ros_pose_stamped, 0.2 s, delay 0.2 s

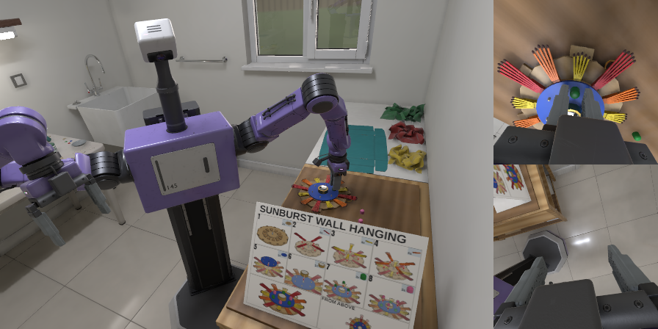R 396 -244 406, 24 20 -95, 64 -77 0, 94. L 112 574 60, 0 0 -100, 96 -27 0, 23. Base. Camera 943 -29 791, -82 23 -52, 32 94 -9
right_pose: {position: {x: 0.3958, y: -0.2443, z: 0.4055}, orientation: {x: -0.928, y: -0.337, z: -0.147, w: 0.053}}
right_gripper: {position: 0.0940}
left_pose: {position: {x: 0.1124, y: 0.5742, z: 0.0600}, orientation: {x: 0.796, y: 0.605, z: 0.000, w: 0.001}}
left_gripper: {position: 0.0228}
base: {forward: 0.0000, left: 0.0000, turn_left: 0.000}

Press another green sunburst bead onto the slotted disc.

right_pose: {position: {x: 0.3958, y: -0.2448, z: 0.4054}, orientation: {x: -0.928, y: -0.337, z: -0.147, w: 0.054}}
left_pose: {position: {x: 0.1741, y: 0.5706, z: 0.0793}, orientation: {x: 0.867, y: 0.498, z: 0.001, w: 0.001}}
left_gripper: {position: 0.0278}
